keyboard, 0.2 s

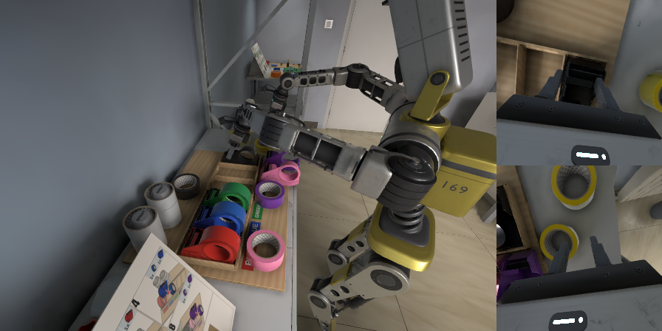R 103 478 1020, -34 94 5, 15 0 99, 41. L -70 531 819, -37 93 7, 19 0 98, 60. Base. Camera 605, 0 59 80, 100 -1 0

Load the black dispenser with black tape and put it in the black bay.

L> x30
